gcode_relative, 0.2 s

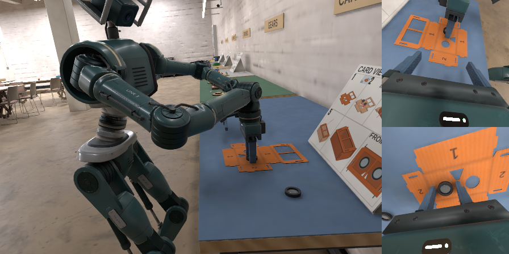R 491 -122 14, 1 1 -100, -14 99 1, 48. L 468 45 66, 11 -81 -57, -99 -14 0, 110. Base. Camera 460 -893 357, -19 94 -29, 98 17 -9

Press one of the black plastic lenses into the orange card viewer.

T1 G91 G1 X0.0 Y0.0 Z0.0 A0.0 B0.0 C0.0 S56.4
